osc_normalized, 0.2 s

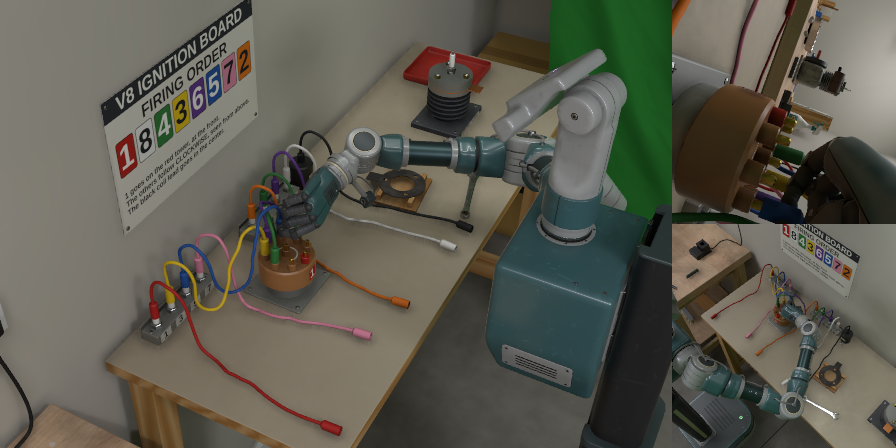R 590 -91 116, 76 55 -35, -57 82 4, 3, tips 17 34 106, 19 58 108, 7 45 62, -10 43 56, -22 42 51. Base. Camera -128 1003 1209, 36 -68 -64, -88 -48 0

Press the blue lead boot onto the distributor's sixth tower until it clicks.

[-0.001, -0.005, -0.041, 0.059, 0.041, 0.000, 1.00, 0.000, 0.000, 0.000, 0.000, 0.000, 0.000, 0.000, 0.000, 0.000, 0.000, 0.000, 0.000, 0.000, 0.000, 0.000, 0.000, 0.000, 0.000]
